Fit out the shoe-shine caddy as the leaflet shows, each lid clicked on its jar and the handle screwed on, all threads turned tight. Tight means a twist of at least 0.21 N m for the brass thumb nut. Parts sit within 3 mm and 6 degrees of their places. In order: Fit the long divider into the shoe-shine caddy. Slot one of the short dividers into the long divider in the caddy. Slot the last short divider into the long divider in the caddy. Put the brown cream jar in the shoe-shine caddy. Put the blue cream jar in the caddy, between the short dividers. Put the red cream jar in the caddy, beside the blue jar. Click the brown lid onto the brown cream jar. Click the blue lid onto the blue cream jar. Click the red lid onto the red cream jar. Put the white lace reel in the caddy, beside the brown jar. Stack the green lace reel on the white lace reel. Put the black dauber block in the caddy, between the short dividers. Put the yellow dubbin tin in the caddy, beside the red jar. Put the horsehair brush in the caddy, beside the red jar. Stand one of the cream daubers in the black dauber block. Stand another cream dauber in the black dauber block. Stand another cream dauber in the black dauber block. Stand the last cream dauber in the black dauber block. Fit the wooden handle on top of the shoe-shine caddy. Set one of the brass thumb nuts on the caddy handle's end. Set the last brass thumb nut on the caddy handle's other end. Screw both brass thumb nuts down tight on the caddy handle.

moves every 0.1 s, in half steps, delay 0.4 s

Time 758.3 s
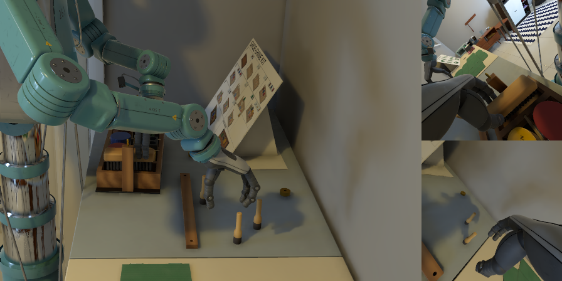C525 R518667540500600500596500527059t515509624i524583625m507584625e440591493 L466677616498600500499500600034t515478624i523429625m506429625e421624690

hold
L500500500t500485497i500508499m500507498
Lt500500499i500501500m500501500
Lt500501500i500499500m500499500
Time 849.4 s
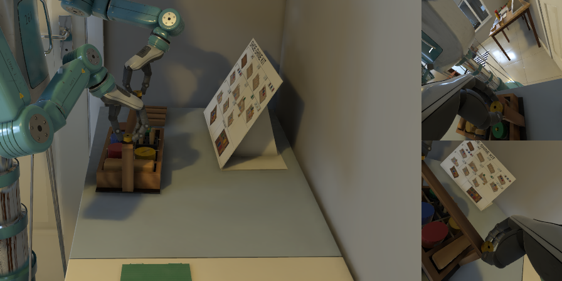C525 R457660604500600500597500525019t514530624i524564625m506563625e415627528 L456660682499600500578501563018t515472624i524438625m507439625e411600709

R501500502500494500500t500499500i500502500m500502500 L501498504502492499500t500501500i500499500m500499500e500486513
R501500502500470500500t500499500i500503500m500503500 L502500503500470500500t500502499i500499499m500498499e485490517
R500502500500436500500 L501500502500438500500i500499499
R500500500500412500500t500499499i500501500 L501500502500412500500
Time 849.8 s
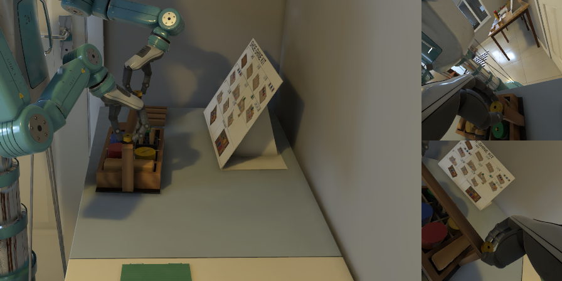C525 R458660604500600500597500522021t514528625i524564625m506563625e415627529 L456660682499600500579500561021t515473624i524436626m506438626e411600709

R500500500500400500500e568444428 L500500500499400498500t500500501
R500500500501396502500 L500500500500396497500e413488534
R502500499501396502500 L501500502500394500500t500499500
R502498499501396502500t500501500 L501500502499392498500i499500501
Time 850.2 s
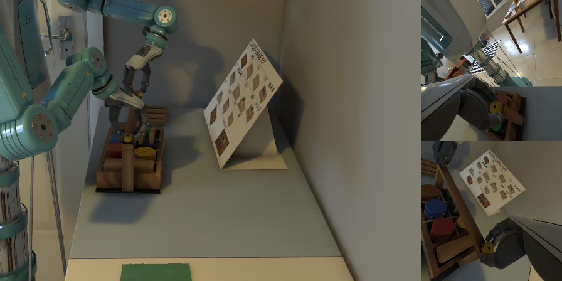C525 R458660605500600500590500545025t514526625i524567625m506566625e419625523 L456660682499600501563500578025t515474623i524434625m507434625e408598713

R502498499501394502500t501500500m500501500 L501500502500392497500
R502498499502398503500e559452531 L500500500500396497500m501502500
R503498500502404503500i500501500 L500500497499404498500e440492503
R500500500500406503500 L500498493496408498500i500502499e426552469
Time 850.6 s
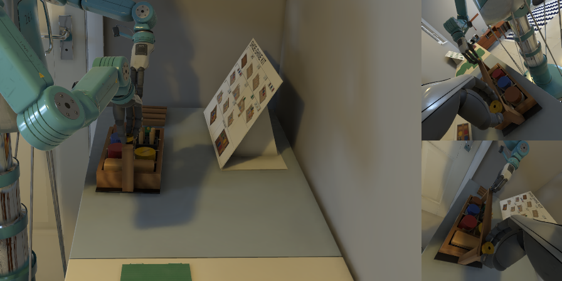C525 R457660605501600499526501597026t514525624i524567625m506566625e434612512 L456660683499600501483499599025t515474624i524434625m507434625e391595720

R500500500500402500500 L499498496498402497500e419592436
R498500501500396500500 L498498501500396497500m499500500
R501498502500394500500 L501498504502392499500i500499500m499500500
R501498502498396501500 L502500503502392499500
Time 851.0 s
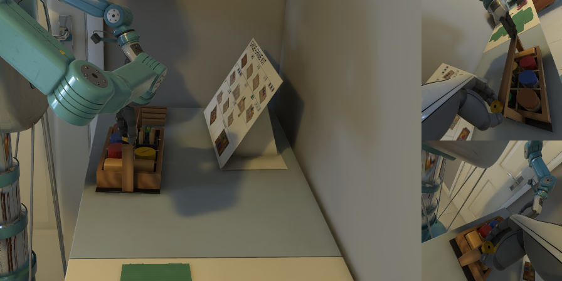C525 R458660604500600500463500593027t515525624i524567625m506567625e447601517 L456660683499600502427498568025t515474623i523433626m507435625e377589724

R500500500497396500500 L501500502502394499500
R500500500499404498500t500502500i500497500m500497500 L500498497502402499500t501502501i500502500m500504500
R500500500499436498500t500504500i500496500m500496500 L500498497502434499500i500504500m500505500
R502500499499470498500i500496500m500495500 L500498497503470500500m500505500
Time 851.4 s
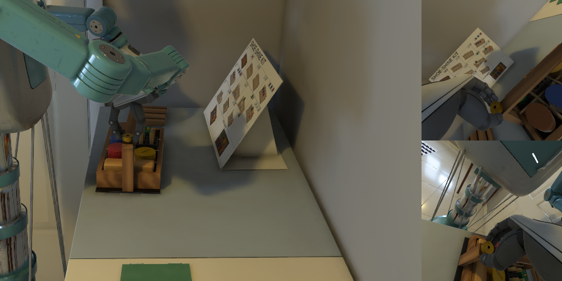C525 R458660604500600501409500542027t515525624i524568625m506567625e453596535 L456660682499600500400499501025t515474623i524434625m507435625e363610707

R500502500499496498500t500499500i500495500m500495500 L500500497501496502500i500504500m500500499
R500502500499516498500t501503499i500498499m500499499 L500500497500518500500i500504500m500499499
R502502499500554500500t501512497i499495498m500496498e505508454 L499502498500554500500t500497500i500499500m500503499
R502502499500588500500t502520494i498492497m500493496 L499502498500588500500t501489498i499503499m499507499
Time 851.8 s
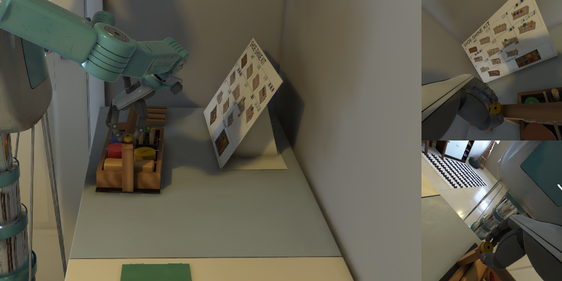C525 R458660605499600501402500479024t515527624i524566625m506565625e453592553 L456659683500600500420500440024t515476624i524435625m507438626e366626683

R502500499500604500500t503520494m500492496 L499500498498602501500t501482496i499507498m499510497
R499500498500606500500i498490497m500491496 L499500498498606501500t501479494i499510497m499511496
R499500498500606500500e481522396 L499500496498606501500t501481494m500510495
R499500498501604502500 L498500497497604500500t501480494i498511496m500512495
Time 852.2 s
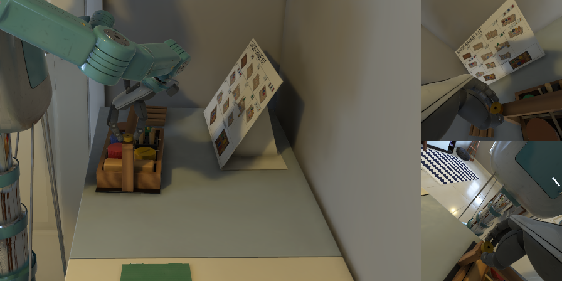C525 R458660605500600500400500502020t514529624i524564625m506563625e453593549 L456660683500600501408500460023t515475624i524437626m507439625e364623688

R499500498501598502500m499492497 L497500500496596501500
R499500498503592500500 L497500502498588501500
R497500500502594499500 L498500504500590500500
R497500500500598500500 L497500502498598501500
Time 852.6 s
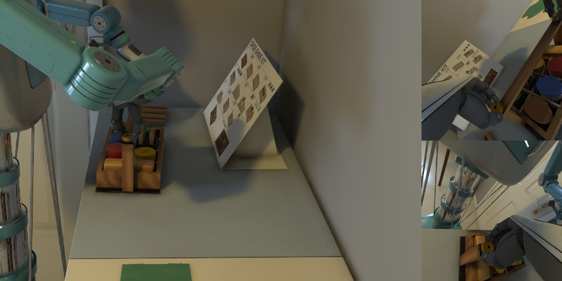C525 R458660604501600499430501571019t514529624i524564625m507563624e451598529 L456660682499600501407499536018t515473624i524438625m506440625e367602715

R498500501500600500500 L498500501498602501500
R498500501502604499500 L498500501498604501500
R498500501502606499500 L497500502501606502500
R500500503502606499500 L498500504501606502500
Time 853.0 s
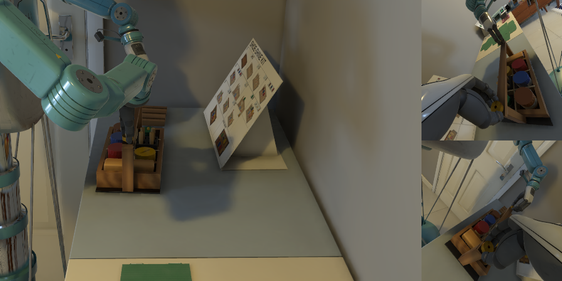C525 R458660604500600499492501600019t514530623i523564625m506563624e445602514 L456660682500600501449499586018t516472624i524437625m507440626e380590724

R500500503502606499500 L498500504501606502500
R500498503500606497500 L499500506501606502500
R500498503499582498500 L501498504501580502500
R500498503499540498500 L502498506503538500500t500481494m499513494
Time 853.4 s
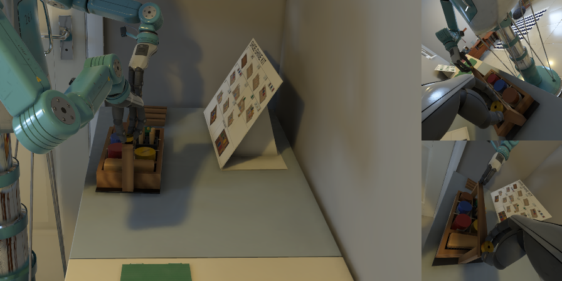C525 R458660604499600499562501578019t514530624i523564625m506562624e432614512 L456660682500600500523500597018t516472624i524437625m507440626e395597718

hold
hold
hold
L501500502500500500500
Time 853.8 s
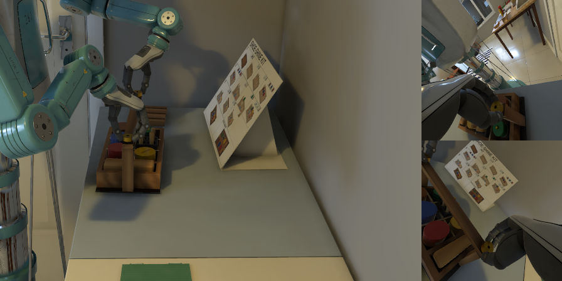C525 R458660604499600500596501529019t514529624i523564625m506562624e418625526 L456660682500600499575501566018t516472624i524437625m507440626e410599710

hold
hold
L501500502
hold
L500500500500500500500
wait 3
R501500502500504500500t502512496i499494498m500495498 L501500504503504500500t499487497i499507498m500508497
R501500502500506500500t500503500i500499500m500499500 L502500506t500497499i500502499m500502499e508490504
R500500503500498500500t500499500i500501500m500501500 L502500506503496500500t500501500i500499500m500499500e503486508
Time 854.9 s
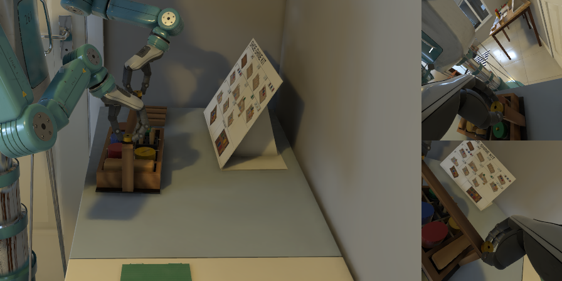C525 R458660604500600500597500525019t514529624i523564625m506562624e417626528 L456660682500600499578501563018t516472624i524437625m506440625e411599710

R500500503500482500500t500499500i500502500m500502500 L502500506502482499500t500502500i500499500m500499500e494488512
R501500502500450500500t500499500i500502500 L501500504500452500500t500502500i499499500m500499500
R500500500500422500500m500501500 L500500503500424500500t500503500i499498500m500499499
R500500500501404502500 L501500502500406500500t500502500
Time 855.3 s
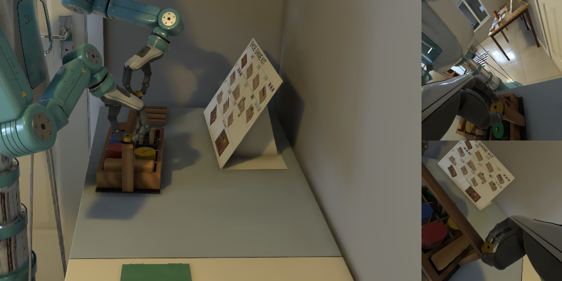C525 R458660604500600500597500523021t514528624i523564625m506563625e417626528 L456660682500600500579500562020t515473624i524436625m506439626e412599710

R500500500501398502500e573436437 L501500502500400500500t500501500m500500499
R502500499501396502500 L500500503502398499500
R503500498501396502500 L500500503502396499500t500499500
R503498498501398502500t500501499 L501500502499398498500
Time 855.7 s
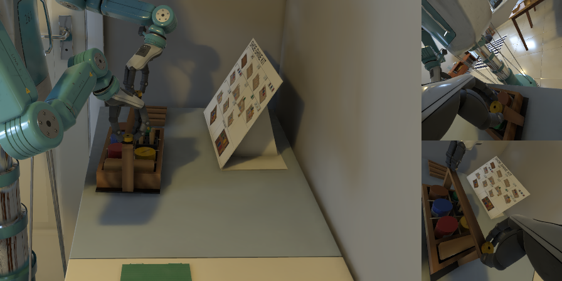C525 R457660605500600499579500561024t514526624i523566625m506565625e422622520 L456660682500600501548500588026t515475624i524434625m506435626e406597714

R502498499501400502500 L500500500499402498500m500502499e435460527
R503498500501404502500e547462542 L498500501499406498500e446466518
R501498502501408502500 L499498498499412498500e446496501
R498498501501408502500i500499500 L501498494499412498500e431550472
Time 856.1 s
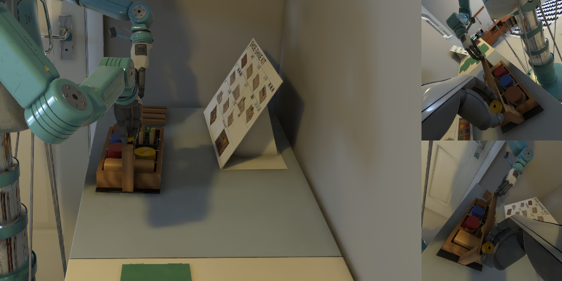C525 R457660604500600499515501599025t514526624i523566625m506565625e438608511 L456660683499600502475498597027t515475624i524433626m506435626e390592722

R500500500498402501500 L499500496500406497500e421592439
R500500500498396501500 L500498503500398497500m500500501
R500500500500394500500 L501498504500396497500
R500500500500396500500 L500500503502396499500
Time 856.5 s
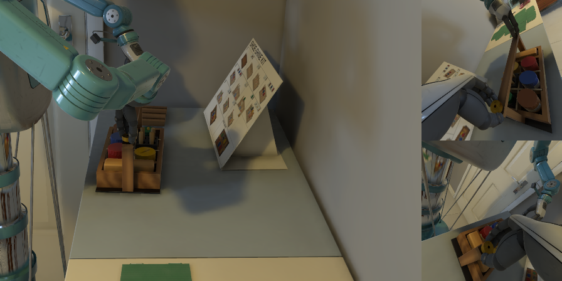C525 R458660604500600500448500585024t514527623i524567625m506565625e449599518 L456660682498600501420498560026t515475624i524432626m506436625e378587725

R500500500499396498500 L500500500503396500500
R500500500499414498500t501502501i500501500m501496500 L502498499503414500500t500495501i500506500m500506500
R501500502497450500500t501498501 L500498497502450499500t500500501
Rm500496500 Li500506500m500501499
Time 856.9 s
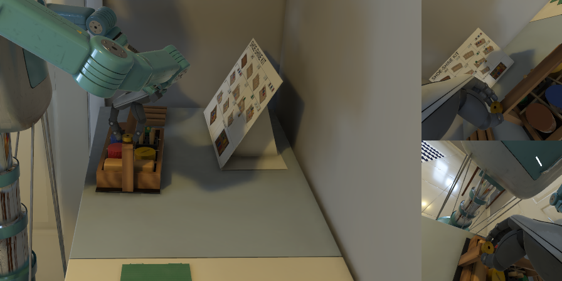C525 R458660604500600501406500535024t514527623i524566625m506565625e454595537 L456660682499600499400499501026t515475624i524432626m506436626e364608708

R502500499499502498500t501503500i500498500m500499500 L499500498501502502500t500496499i500501499m500503498
R502500499499532498500t501509498i500496499m500497498 L500500497501532502500t501487497i499504498m500507497
R502502499499570498500t501514496i499494498m500495497e509512436 L500500497500570500500t502480494i499508497m500511496
R500502500500596500500t501510498i499496499 L500500500500596500500t501482495
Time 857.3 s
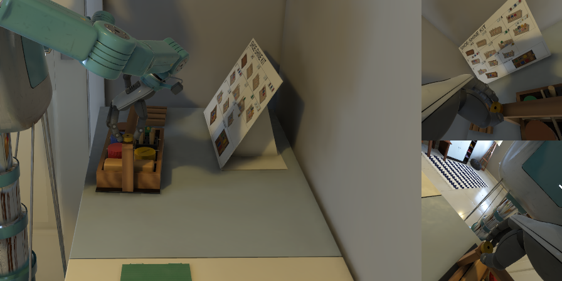C525 R457660605499600500403499477024t515526624i524566625m507563625e453591554 L456660683500600500416500445023t515475625i524436626m506438627e365623687

R499500498500604500500t502511497i499495499m499494498 L499500498498604501500t501482495
R500500497500602500500t502513497m499493498 L500500497498602501500t500480494i498509497m499511495
R499500498500598500500t502515496i499494498m499493497e482516403 L499500498497598500500t501478493m499513495
R499500498503594500500t502518495i499492498m500491497 L497500500497592500500t501477493
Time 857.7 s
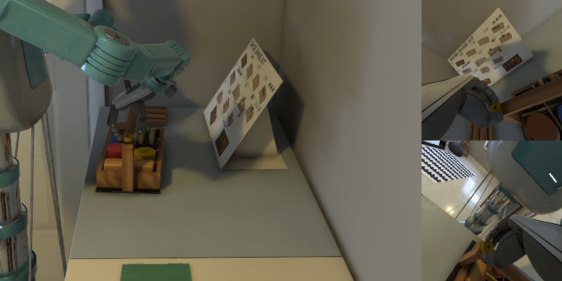C525 R458660605500600499400500510020t515528624i523564624m507563625e454593548 L456660683500600501403500475020t516472625i524438625m507438626e363618695

R499500498503588500500 L500500503498584501500
R499500498501584502500t502519494i499490497m500490496 L498500504500580503500
R497500500501586502500i499490497e464524447 L500500503498584501500
R496500501500592500500e446546458 L498500501498594501500t500479493i498511497
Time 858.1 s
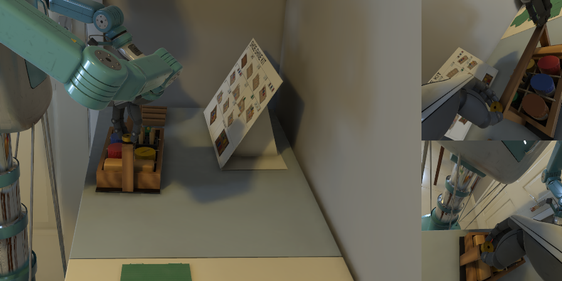C525 R458660604500600499433501574019t515529624i523564625m506563625e452597527 L456660682500600501412499548019t516472624i524438625m507438626e370595720

R496500501500600500500 L498500501498600501500
R498500501502604499500 L498500501500604500500
R498500501502606499500 L498500501501606502500
R497500502502606499500 L500500503501606502500
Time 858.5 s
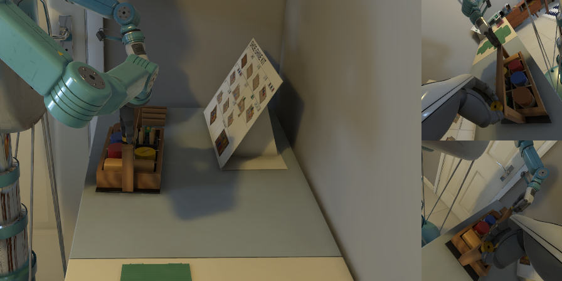C525 R458660604500600499490501599019t514529624i524564625m506563625e446601514 L456660682500600500456500590019t517471625i524437625m507438626e382589724

R500500503499606498500 L500500503501606502500e585506463
R500500503499608498500 L500500503503606500500t499479493m499514493
R500500503500584497500 L501498502503582500500
R498498501500542497500t504519494 L502498503501540502500
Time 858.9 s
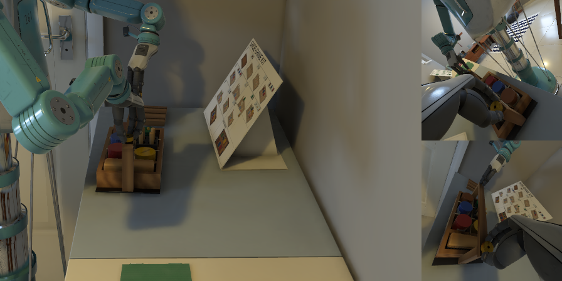C525 R458660604499600500560501580019t514529624i524564625m506562625e432614512 L456660682500600500530500595019t517471625i524437625m507437626e397597717

R500498503
R500500503500502500500
Rt503518495i499492498m500492497
Rt503519494 L500500500500500500500
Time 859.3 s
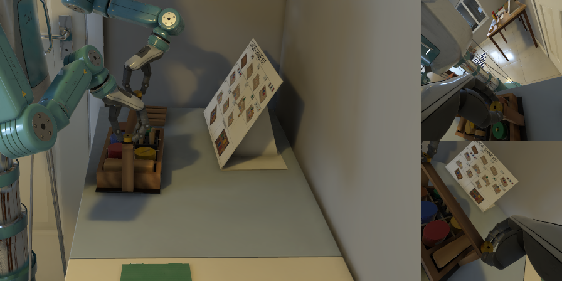C525 R458660604500600500596500527019t514529624i524563625m506562625e418625526 L456660682500600500582500557019t516471625i523437625m507437626e412598710

hold
hold
L501500502
L500500500500500500500
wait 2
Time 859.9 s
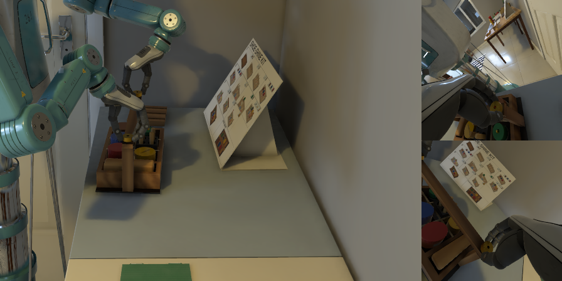C525 R458660604500600500597500525019t515529624i524563625m507562625e417626528 L456660682499600500583501555019t515471624i523438625m507437626e413598709

hold
R500500503500504500500t503513496i499494498m499494497 L501500502502502499500t500485496i499507498m499510496
R500500503500506500500t501504499i500498499m500498499 L502500503502504499500t500496499i500502499m500503499e504490505
R500500503500498500500t500499500i500501500m500501500 L502498503502496499500t500501500i500499500m500499500e502488509
R500500503500482500500t500499500i500501500m500501500 L502500503500482500500t500501500i500499500m500499500e494490512
R500500503500450500500t500499500i500502500m500502500 L501500502500450500500t500502500i499499500m500499500
R501500502500422500500t500499500i500502500m500502500 L501500502502420499500t500503500i499498500m500499500
R500500500501404502500t500499500e561448428 L501500502500402497500i499497500m500498499
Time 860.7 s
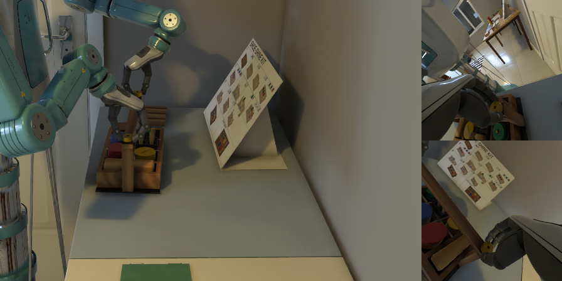C525 R458660604500600500597500523021t515528624i524564625m506563625e417626528 L456660682499600500584500554021t515472625i524437626m507436626e414597710

R500500500501398502500t500499500 L501500502499396498500
R502500499501396502500 L501500502499394498500
R502500499501396502500 L500500500499394498500i501500500m500498500
R503498498501398502500 L500500500499396498500m500499500
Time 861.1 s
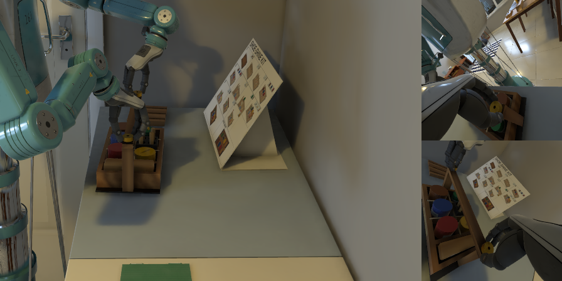C525 R458660605500600499579500561025t515526624i524566625m506566625e422622521 L456660682500600501554499584026t515475625i523434626m507433627e408596714

R502498499501400502500t500501500m500501500 L501500502499398498500
R503498500501408502500 L500498500499406498500t500499500m499500500
R501498502501416502500m500502500 L500498497499416498500m499501500e460478510
R500500500501420502500 L501498494499422498500e448520492
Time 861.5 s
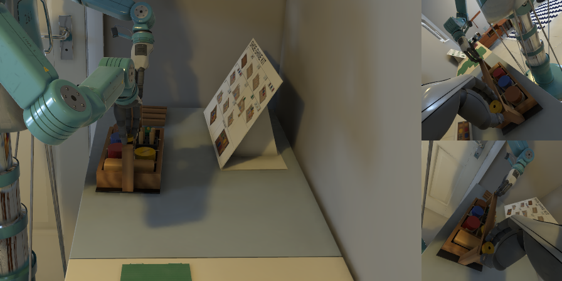C525 R457660604500600499515501599026t515525624i524567625m506566625e437608511 L456660683499600501480499598029t515476625i523432626m507431626e392591722

R500500500500418500500i500501500 L501500494499420498500e434562470
R500500500500414500500 L500500500500414497500
R500500500498406501500 L500500503500406497500e435608421
R501500502498400501500 L502498503502398499500
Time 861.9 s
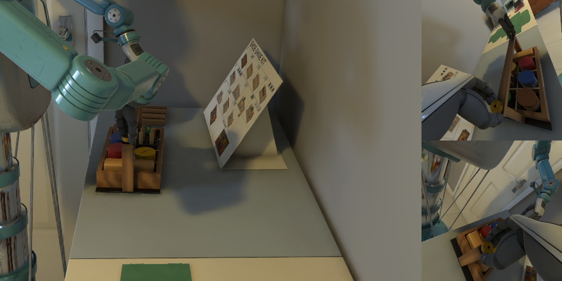C525 R458660604500600500451500587026t515526624i524567625m506567625e448599518 L456660683499600501424498565028t515475625i524432626m507431626e381583727

R501500502499396498500 L501500502503394500500t500499500
R500500500499398498500t500501500m500498500 L500500500502396499500t500497500i500503500m500503500
R500500500499426498500t500505500i500496500m500495500 L500500497500424500500t500499500i500507500m500506500
R500500500499462498500 L502498496500460500500m500506500
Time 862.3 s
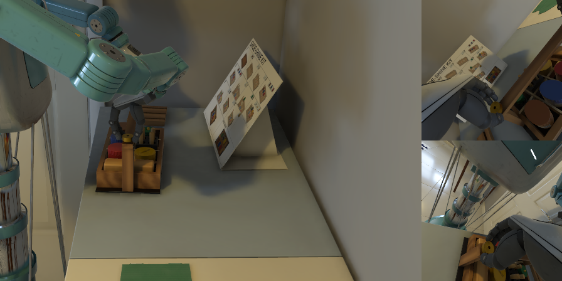C525 R458660604499600500408499539027t515526624i524568625m506568625e453596534 L456660682500600500400500506028t515475625i524432626m506432626e367599716

R500500500499490498500t500499500m500495500 L502500496501490502500i500507499m500506499
R500500500499508498500t500501500i500501500m500499500 L500502497501510502500i500501499m500506499
R500502500500542500500t501508498i499498499m500497498 L499502498501544502500t501491498i499504498m500504498
R502502499500580500500t502517496i499494499m500494497e505514428 L499502498500580500500t502482496i498507498m499506497e485426599
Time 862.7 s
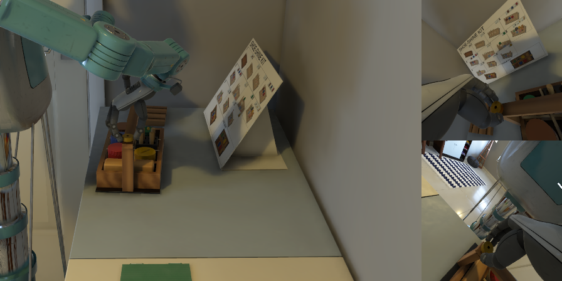C525 R458660604499600500402500479023t515527624i524566625m506565625e453592553 L456660683500600499416500446024t514475625i524436626m506436626e365620693

R502502499500600500500t503523493i499491498m499490496 L499500498500600500500t502476493i498512497m499509496
R500500500500604500500t503521493 L499500498498606501500t501477493m499509496
R499500498500602500500t503521493i498490497m499489496 L499502498498602501500i498512496m500510496
R499500498501596502500m500490496e481516406 L499500498498596501500
